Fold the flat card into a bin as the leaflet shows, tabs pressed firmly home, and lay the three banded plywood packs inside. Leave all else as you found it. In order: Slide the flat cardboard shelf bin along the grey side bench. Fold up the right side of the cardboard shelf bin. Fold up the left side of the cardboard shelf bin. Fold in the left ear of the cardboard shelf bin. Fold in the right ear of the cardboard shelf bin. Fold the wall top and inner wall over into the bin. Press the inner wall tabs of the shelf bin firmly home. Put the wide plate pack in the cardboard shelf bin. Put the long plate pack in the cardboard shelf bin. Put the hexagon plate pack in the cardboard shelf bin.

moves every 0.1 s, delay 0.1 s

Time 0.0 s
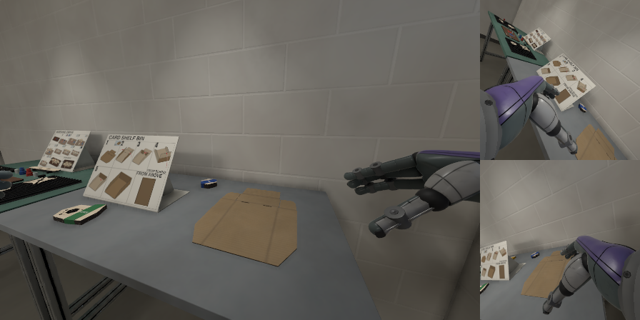C513 R544524301426555538536485592096t515488623i521606624m504606625r487607622e620558245 L415520300566533568573495431096t515512623i521394624m504394625r487393622e382574231 E502513

hold
E500510
E498535
E497568
E495600
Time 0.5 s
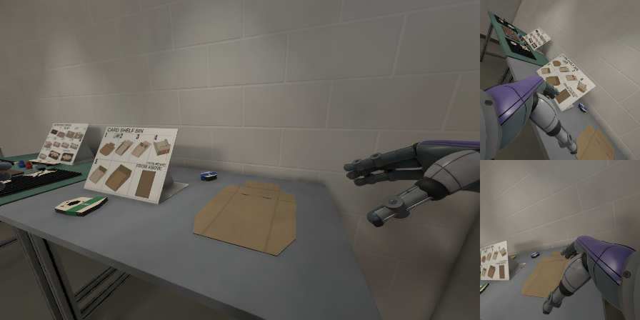C519 R543521302425555537535485592096t515488623i521606624m504606625r487607622e620555246 L415517299566533568573495432096t515512623i521394624m504394625r487393622e382571230 E502520

E495619
E495620
E496602
E497569
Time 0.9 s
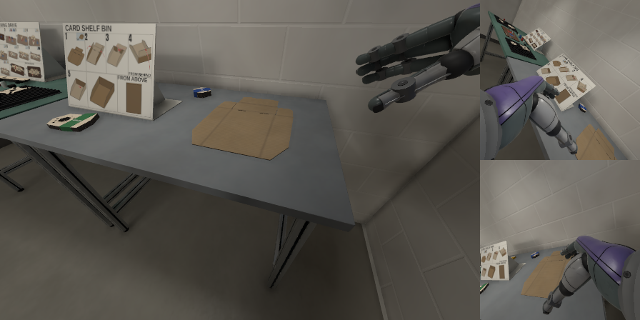C550 R541510307424555535533485593096t515488623i521606624m504606625r487607622e619544254 L413506301564533570575495434096t515512623i521394624m504394625r487393622e382559231 E500550

hold
hold
hold
hold
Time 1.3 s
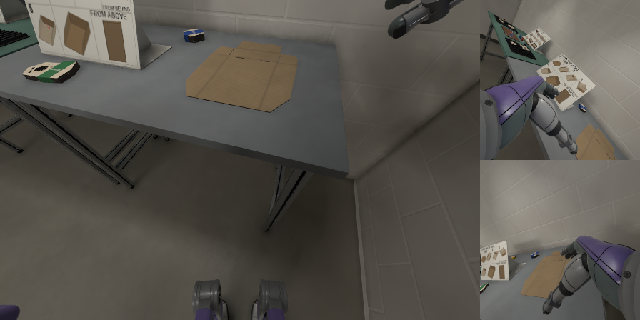C555 R541508309424555535532485594096t515488623i521606624m504606625r487607622e619542256 L413504302563533570575495434096t515512623i521394624m504394625r487393622e382558232 E500555

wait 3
R500498500e501497498 L500498500
R500492499e504488493 L500492499e500492498
R500485499e505479489 L500486499e499485496
R500480499e504475490 L500481499e499480496
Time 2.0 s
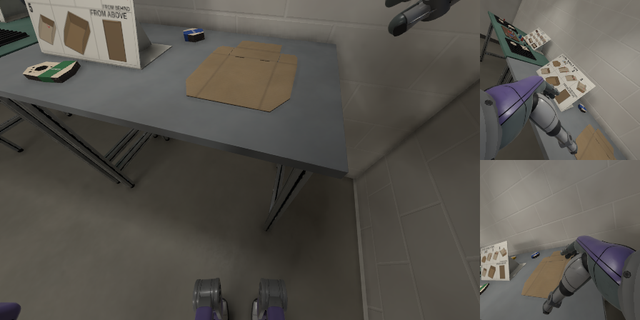C555 R541508309424555535532485593096t515488623i521606624m504606625r487607622e620539254 L413504302563533570575495434096t515512623i521394624m504394625r487393622e382557231 E500555

R500476500e503472492 L500476499e498475496
R500472500501500500500e502469495 L500472500501500500500e497470496
R500474499e501473497 L500474500e497473497
R500480500e500479497 L500480500500500500500e499479498
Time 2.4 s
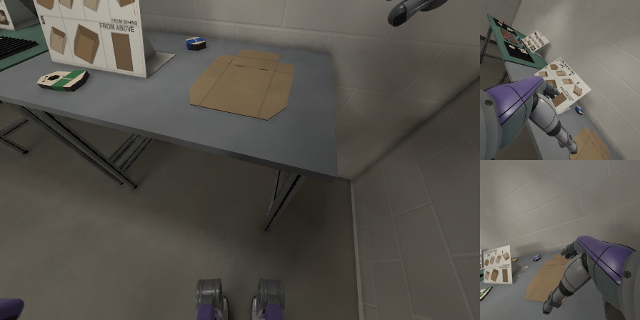C555 R541506311424555535532484593096t515488623i521606624m504606625r487607622e621536254 L413502305563532570575496434096t515512623i521394624m504394625r487393622e381554232 E500555

R500481500e500480497 L500481500e500480498
R500480500e500479497 L500480500e500479498
R500479500e500478498 L500479500e500479498
R500479500e500478498 L500479500e500479498
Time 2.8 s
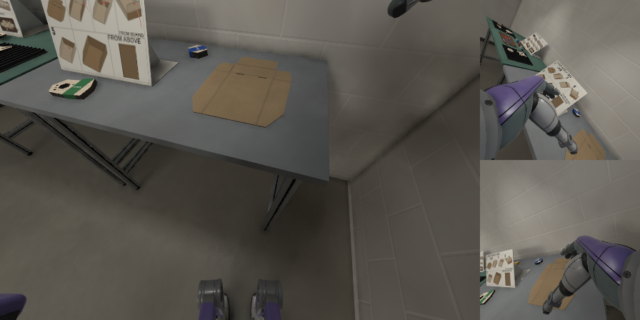C555 R541506313424555535532484593096t515488623i521606624m504606625r487607622e621535255 L413502306563532570575496434096t515512623i521394624m504394625r487393622e381553233 E500555

R500480500e500478498 L500480500e500479498
R500480500e500479498 L500480500e500480499
R500480500e500479498 L500480500e500480499
R500479501e500479498 L500479500e500478498
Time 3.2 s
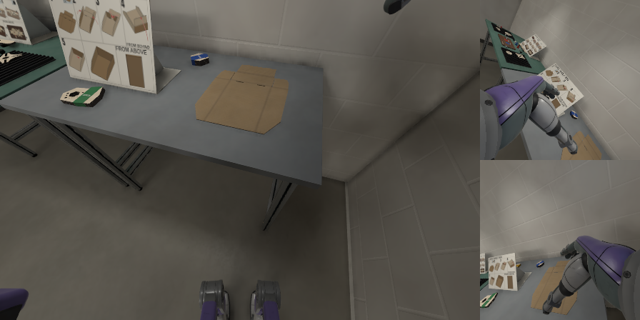C555 R541505315424555535532484593096t515488623i521606624m504606625r487607622e621535256 L413501308563532570575496434096t515512623i521394624m504394625r487393622e381553235 E500555

R500477501e500477498 L500478501e500477498
R500480500e500478496 L500480501e501479498
R500486500e502480492 L500485501e503485498
R500492501499500500500e502486493 L500492501e503491499
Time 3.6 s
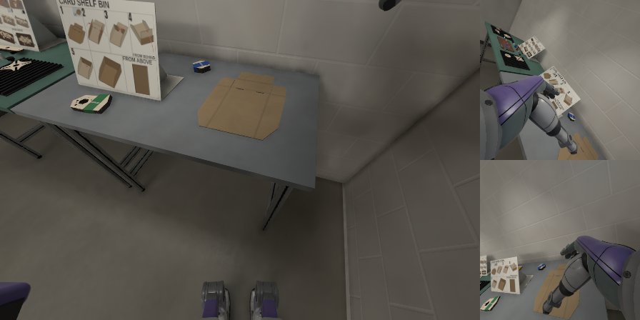C555 R541506317424555535532485593096t515488623i521606624m504606625r487607622e621535256 L413502311563532570575496434096t515512623i521394624m504394625r487393622e381554236 E500555

R500499501 L500499501499500500500
hold
hold
hold
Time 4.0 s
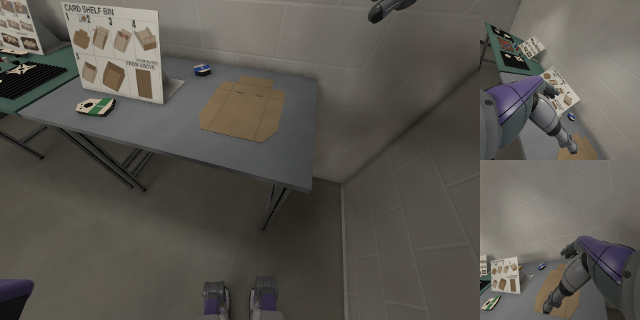C555 R541508318424555535532486594096t515488623i521606624m504606625r487607622e621537256 L413504312563533570575495434096t515512623i521394624m504394625r487393622e381556236 E500555

hold
B500501499
B500504497
B500509492
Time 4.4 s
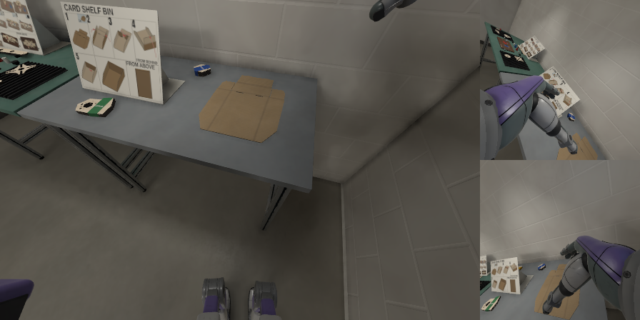C555 R541508318424555535532485594096t515488623i521606624m504606625r487607622e621536256 L413504312563533570575495434096t515512623i521394624m504394625r487393622e381556236 E500555

B501515487
B501521482
B501526479
B501529476
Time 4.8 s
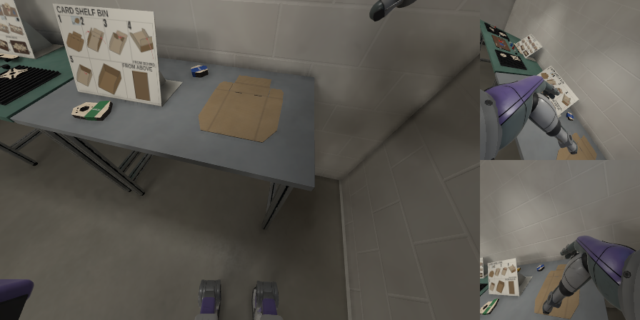C555 R541508318424555535532485594096t515488623i521606624m504606625r487607622e621536256 L413504312563533570575495434096t515512623i521394624m504394625r487393622e381556236 E500555

B502533472
B502535470
B502537469
B502537469
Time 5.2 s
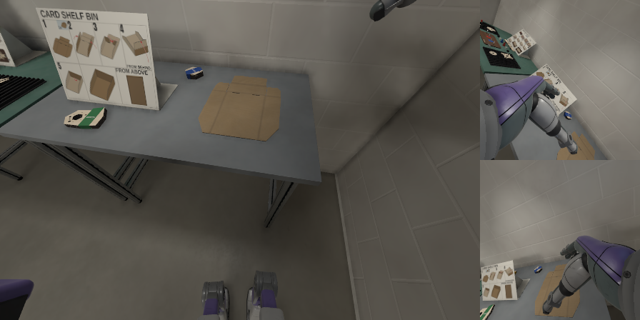C555 R541508318424555535532485594096t515488623i521606624m504606625r487607622e621536256 L413504312563533570575495434096t515512623i521394624m504394625r487393622e381556236 E500555

B502535470
B501535470
B501533472
B501529476
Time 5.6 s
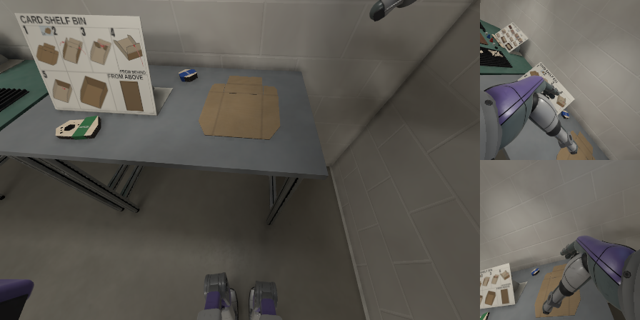C555 R541508318424555535532485594096t515488623i521606624m504606625r487607622e621536256 L413504312563533570575495434096t515512623i521394624m504394625r487393622e381556236 E500555

B502525479
B501521482
B501515487
B500510491
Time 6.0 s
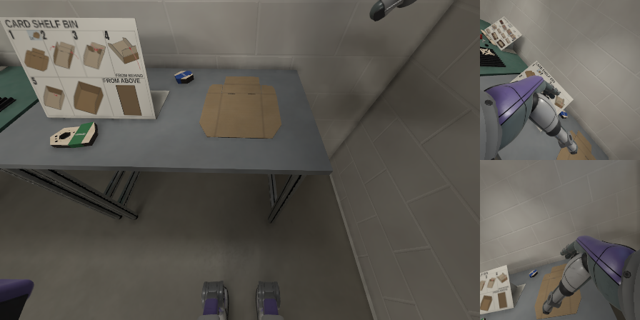C555 R541508318424555535532485594096t515488623i521606624m504606625r487607622e622536256 L413504312563533570575495434096t515512623i521394624m504394625r487393622e381556236 E500555

hold
hold
hold
hold
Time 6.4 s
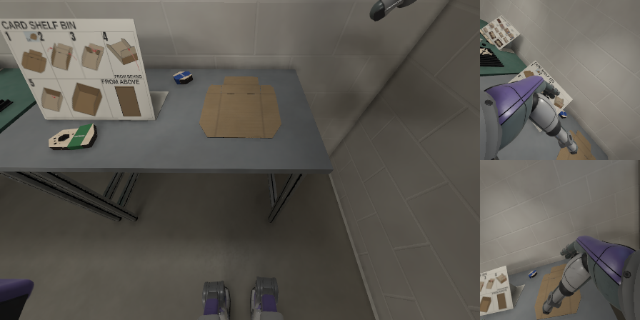C555 R541508318424555535532485594096t515488623i521606624m504606625r487607622e621536256 L413504312563533570575495434096t515512623i521394624m504394625r487393622e381556236 E500555

hold
hold
hold
R498501498499499501500
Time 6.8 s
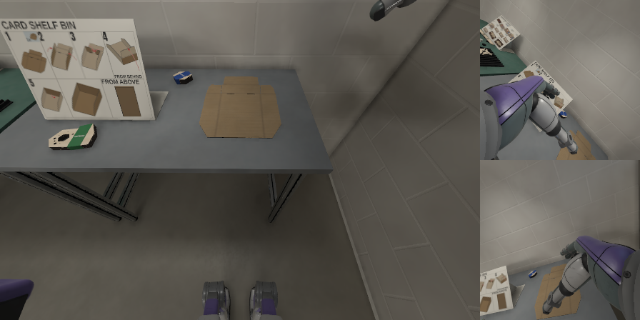C555 R541508318424555535532485594096t515488623i521606624m504606625r487607622e621536256 L413504312563533570575495434096t515512623i521394624m504394625r487393622e381556236 E500555

R495503497497497502500
R491505495495495503500e501500499
R489506493494494505500e502499496
R487506490492492506500e502499496
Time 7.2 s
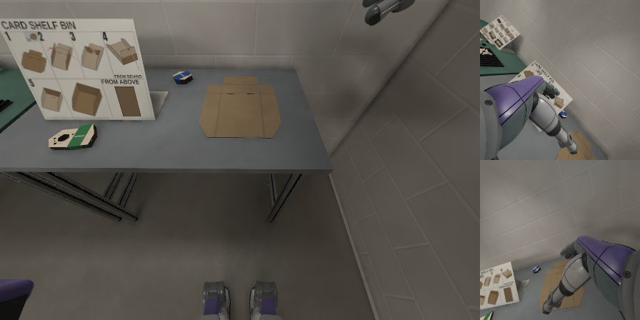C555 R537510316420553526527493596096t515488623i521606624m504606625r487607622e621536255 L413504312563533570575495434096t515512623i521394624m504394625r487393622e381556236 E500555

R485507487490491508500e501500497
R484507485488490509500e502499496
R483506483486489511500e502499495
R482502481485489513500e502498495
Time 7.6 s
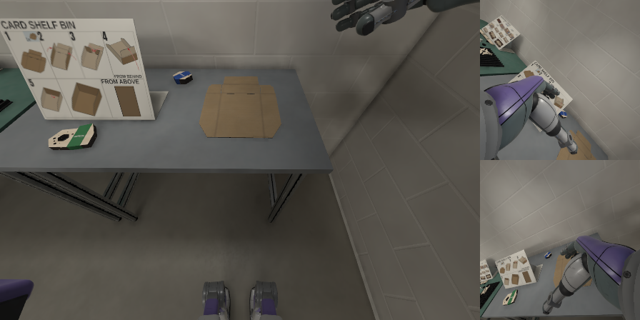C555 R530512308411545505512512599096t515488623i521606624m504606625r487607622e622536254 L413504312563533570575495434096t515512623i521394624m504394625r487393622e381556236 E500555

R482501479483489515500e501499495
R482498478480488517500e501499496
R484493478479488518500e502498495
R486488479477490520500e502499495
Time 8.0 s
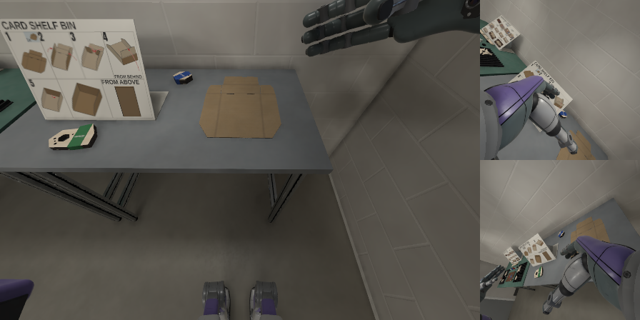C555 R522510298404520480489540591096t515488623i521606624m504606625r487607622e623536252 L413504312563533570575495434096t515512623i521394624m504394625r487393622e381556236 E500555

R489484482475491522500e502499494
R493480486473492523500e502499494
R497476491471493525500e502498493
R501473498469495526500e502499494
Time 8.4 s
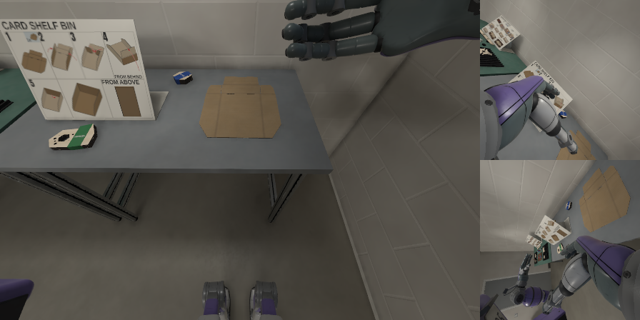C555 R519500291407477470462564567096t515488623i521606624m504606625r487607622e624535249 L413504312563533570575495434096t515512623i521394624m504394625r487393622e381556236 E500555

R505472506466497527500e502499494
R510473514464499527500e502497493
R515477523463501527500e502496492
R519482531461503527500e502497492
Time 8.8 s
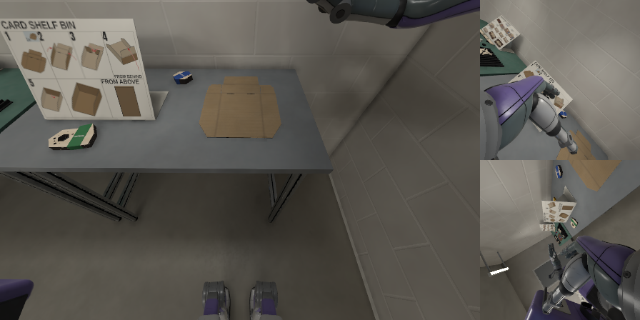C555 R524487298427432493434569530096t515488623i521606624m504606625r487607622e625534246 L413504312563533570575495434096t515512623i521394624m504394625r487393622e381556236 E500555

R522490538460505526500e502496492
R525499543459506525500e501497494
R528509546458507524500e501497494
R529519546457508523500e502496492
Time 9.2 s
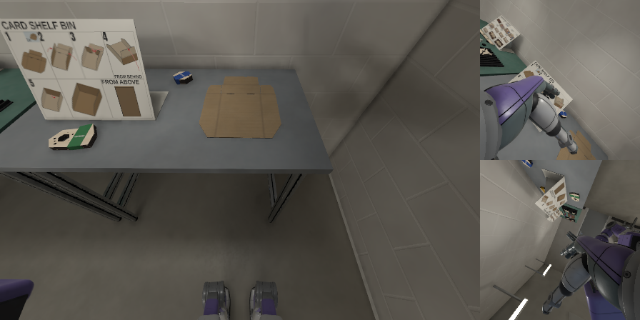C555 R535485318456422544413549500096t515488623i521606624m504606625r487607622e626532243 L413504312563533570575495434096t515512623i521394624m504394625r487393622e381555236 E500555

R530530546456508522500e501495494
R528541541456508520500e501496494
R527549535456508519500e501496494
R524554526457508518500
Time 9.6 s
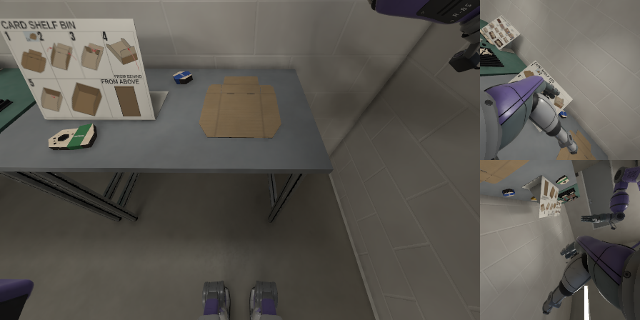C555 R548503337484459590402516489096t515488623i521606624m504606625r487607622e626531240 L413504312563533570575495434096t515512623i521394624m504394625r487393622e381556236 E500555

R522559518456508517500
R518561509457507516500
R514560501459506515500
R511559493460505514500
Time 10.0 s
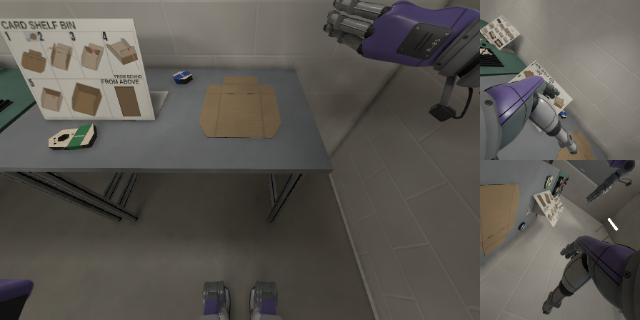C555 R558535342497525597401485501096t515488623i521606624m504606625r487607622e627528237 L413504312563533570575495434096t515512623i521394624m504394625r487393622e381556236 E500555

R508555486461505514500
R504550480463504514500
R501543477466503513500
R500537475468503512500
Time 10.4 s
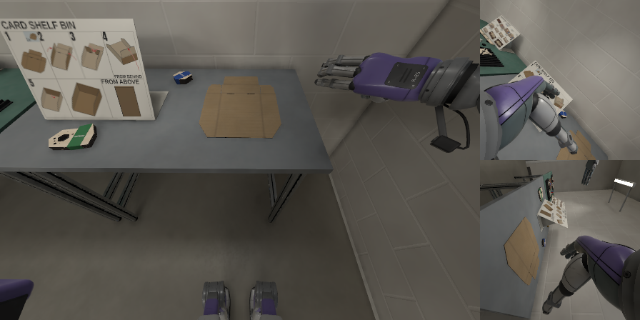C555 R559555334494566575405472517096t515488623i521606624m504606625r487607622e627526235 L413504312563533570575495434096t515512623i521394624m504394625r487393622e381556236 E500555

R498530474471502512500
R497524474474502511500
R497519475476502510500
R496514477479501509500
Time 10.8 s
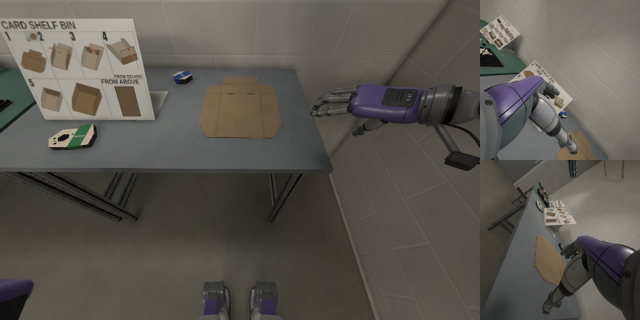C555 R558567322483588545411467532096t515488623i521606624m504606625r487607622e627525233 L413504312563533570575495434096t515512623i521394624m504394625r487393622e381556236 E500555

R496510480481501509500
R496508482484501508500
R497505486488500506500
R497503489490500505500
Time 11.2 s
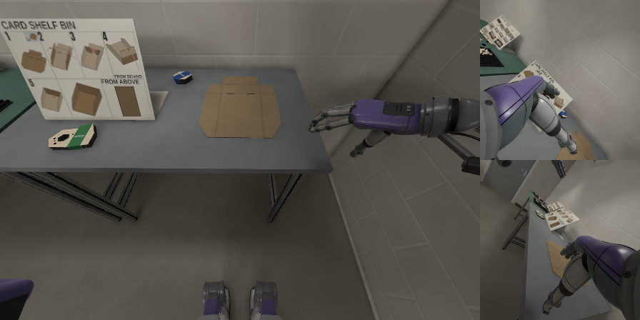C555 R556571313473594523415466541096t515488623i521606624m504606625r487607622e627523232 L413504312563533570575495434096t515512623i521394624m504394625r487393622e381556236 E500555

R498502492492500504500
R499501495495500503500
R500501497498500501500
R500500499
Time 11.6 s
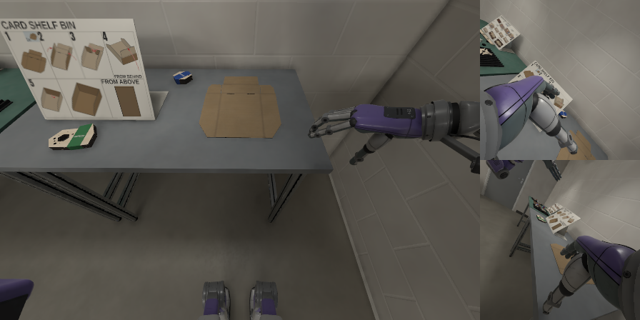C555 R555571311470594516417466544096t515488623i521606624m504606625r487607622e627523232 L413504312563533570575495434096t515512623i521394624m504394625r487393622e381556236 E500555

hold
hold
L503502502500501501500
L515512513501505507500
